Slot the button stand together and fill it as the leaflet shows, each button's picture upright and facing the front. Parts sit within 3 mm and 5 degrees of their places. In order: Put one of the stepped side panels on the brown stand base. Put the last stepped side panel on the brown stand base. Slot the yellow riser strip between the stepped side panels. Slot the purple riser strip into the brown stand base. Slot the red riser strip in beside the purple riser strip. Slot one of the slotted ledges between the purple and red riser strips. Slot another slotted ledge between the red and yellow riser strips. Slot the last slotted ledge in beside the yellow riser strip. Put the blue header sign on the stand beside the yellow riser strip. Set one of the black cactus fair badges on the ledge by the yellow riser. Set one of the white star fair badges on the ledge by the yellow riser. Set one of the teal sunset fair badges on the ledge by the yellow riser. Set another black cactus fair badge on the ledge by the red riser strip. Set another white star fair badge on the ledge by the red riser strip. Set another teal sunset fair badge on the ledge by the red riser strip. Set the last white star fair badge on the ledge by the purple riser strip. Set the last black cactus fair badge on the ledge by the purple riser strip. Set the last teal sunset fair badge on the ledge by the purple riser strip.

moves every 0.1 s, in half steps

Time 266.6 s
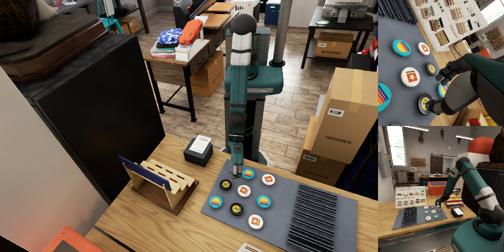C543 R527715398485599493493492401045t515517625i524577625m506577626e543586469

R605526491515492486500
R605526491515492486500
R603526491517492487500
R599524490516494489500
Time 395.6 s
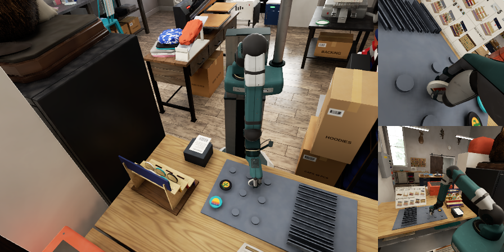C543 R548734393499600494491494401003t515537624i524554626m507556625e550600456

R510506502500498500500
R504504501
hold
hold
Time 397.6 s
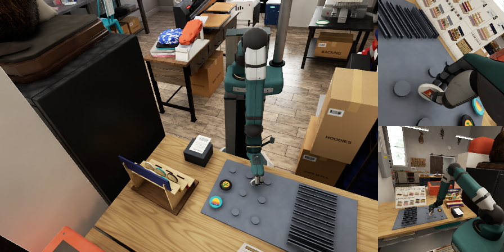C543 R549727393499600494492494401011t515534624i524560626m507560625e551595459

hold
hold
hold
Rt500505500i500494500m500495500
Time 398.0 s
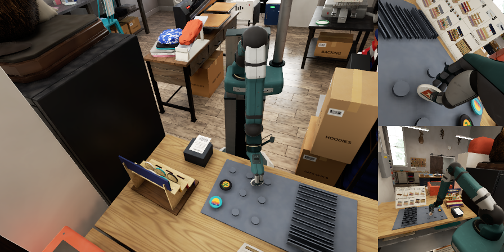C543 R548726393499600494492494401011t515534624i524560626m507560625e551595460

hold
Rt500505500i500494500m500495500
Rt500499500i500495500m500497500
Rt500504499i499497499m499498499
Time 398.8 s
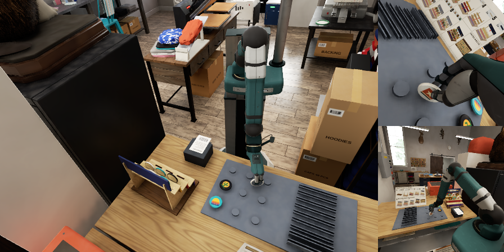C543 R548727393499600494492494401002t515538624i524555625m506556625e551595460

hold
hold
R471478505498506502500t501509497i498495498
R439458509496512501500
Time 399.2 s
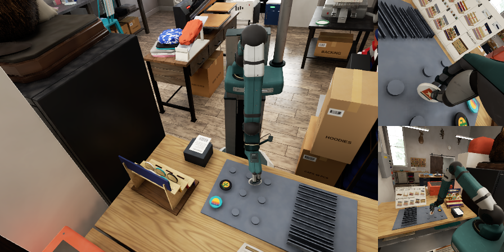C543 R544723393498600493489493401002t515538624i524555626m506555625e549593461

R418462513495514503500t501508497m500496498
R408474516495516505500t501508498i499496499
R402478514495518505500
R399478516495518505500t501508498m499497499
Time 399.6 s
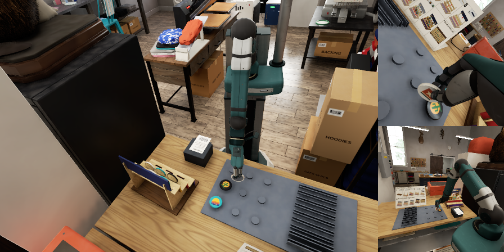C543 R524717396495599489477488403002t515538624i524555626m507555625e541589466

R399476516495516505500
R401478516495516505500t501507498
R399478516495516505500
R399478516495516507500
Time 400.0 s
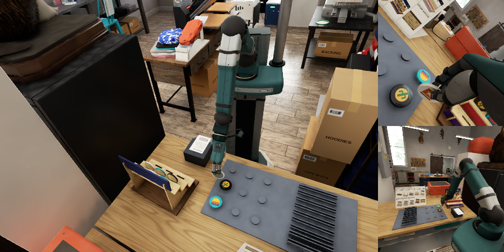C543 R503712399489599487465484408003t515538624i524555626m506555625e533587471

R399482516497516508500
R397484516497516508500
R399490516497516508500
R399494518497516508500
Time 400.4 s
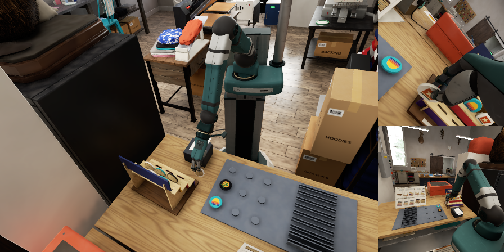C543 R481709402483597485455479413003t515538624i524555626m506555625e525587475

R397496518497514508500
R403502517497514508500
R428514513497510506500
R460524509
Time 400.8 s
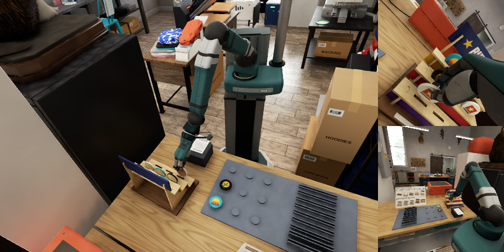C543 R464711405478596485449476417003t515538624i524555626m506555625e517591476

R483522505500502502500
R493516503
R498508502
hold
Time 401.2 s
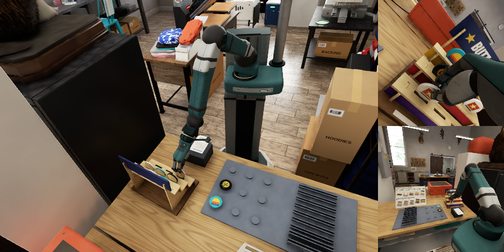C543 R462714405477596485449475418003t515538624i524555626m506555625e514594474

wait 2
R500500498
hold
R500502500
R502504502
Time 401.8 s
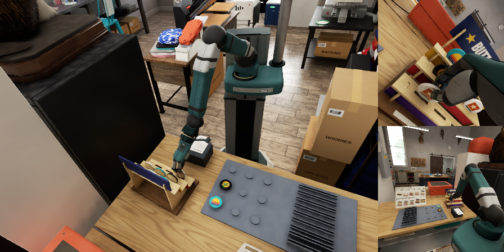C543 R462714405477596485449475418003t515538624i524555626m506555625e514595474

R503506505
R502506502
R498504500t500507498
R498502498
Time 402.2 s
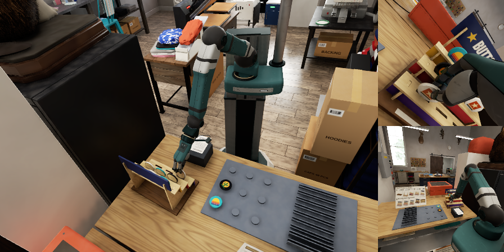C543 R462715406477596485449475418003t515538624i524555626m506555625e514595474

hold
hold
hold
R500500502498500500500t500506499m500497499
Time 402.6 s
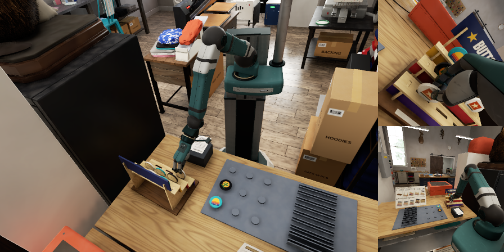C543 R462715406477596485449475418003t515537624i524555626m506555625e514595474

R500502502496502499500i500497499
Rt500505499m500498499
Rt500505498
hold
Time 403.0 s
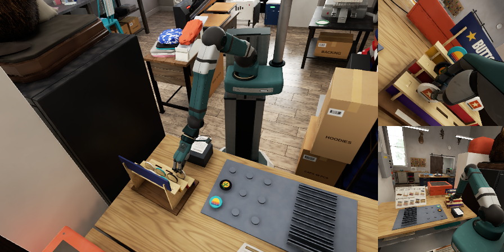C543 R462716406477596484448474419003t515537625i524555626m506555626e514596474

R499500496t500504498
R497500493
R495502493t500504499
R497504495
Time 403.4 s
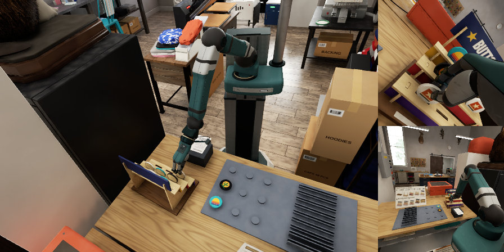C543 R462716404477596484448474419003t515537624i524555626m506555626e513596473

R497506495
hold
hold
hold
Rt500503499i499498499m500499499
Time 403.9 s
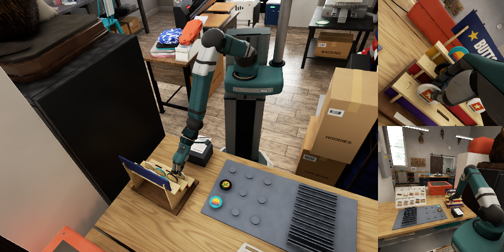C543 R461717404477596484448474419004t514537624i524555626m506556626e513597473

Rt500501500i500499500m500499500
Rt500499500i500501500m500501500
Rt500497500i500503500m500503500
Rt500495500i500505500m500505500
Rt500496500i500504500m500504500
Rt500499500i500504500
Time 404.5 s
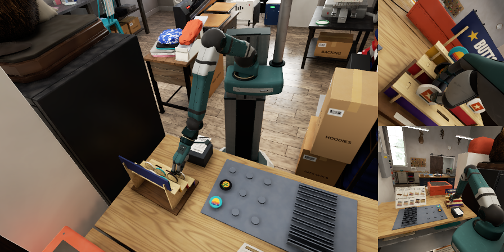C543 R461717404477596484448474419012t514532625i524559626m506560626e513597473

hold
Rt501501500i500501500
hold
hold
R500494500
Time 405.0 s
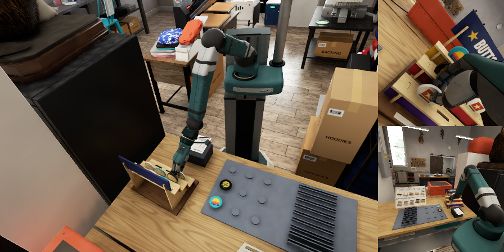C543 R461716404477596484448474419013t515533625i524561626m506561626e513597473

R502488502
R502480502
R503474505
R506472511
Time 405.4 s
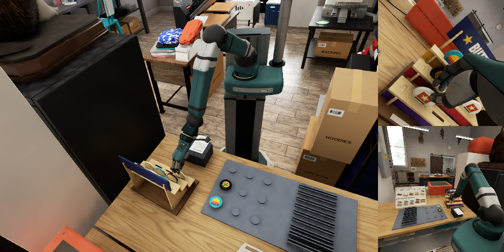C543 R462712405477596484448474419013t515533625i524561626m506561626e515594475

R511472516
R508482512
R503494505
hold
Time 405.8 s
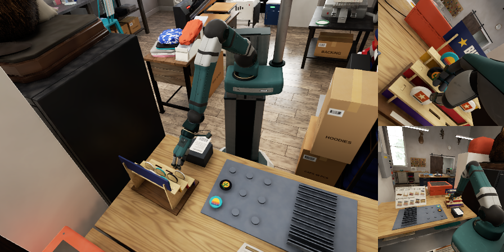C543 R463708407477596484448474419013t515533625i524561626m506561626e516590477

hold
R536498490505496493500t500495500i500505500m500505500
R571498478511490486500t500484500i500516500m500516500
R584506475513488484500
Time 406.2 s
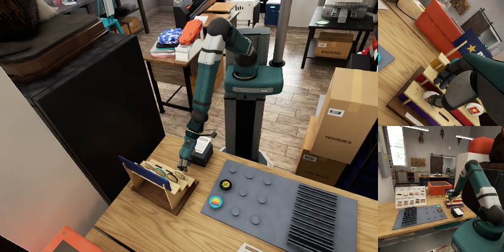C543 R473709404484598488450482415031t515524625i524570626m506570626e520589476

R584516473513488486500
R582526474515488486500
R580534474515488486500
R580536472515490486500
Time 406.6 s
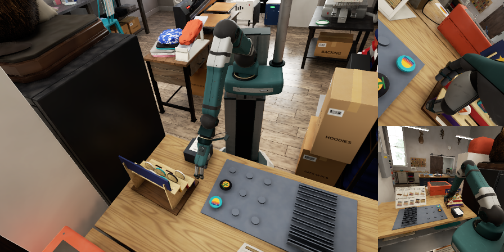C543 R491715399495600498457496410045t515517625i524577626m506577626e526590472

R580536472514490488500
R582536474514488488500
R580534474514490490500
R565526477512492492500
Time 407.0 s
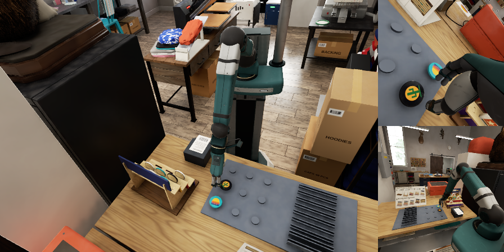C543 R508723394502600509465509407045t515517625i524577626m506577626e531594465

R548520484509494496500
R526510493505496497500
R511502498
hold
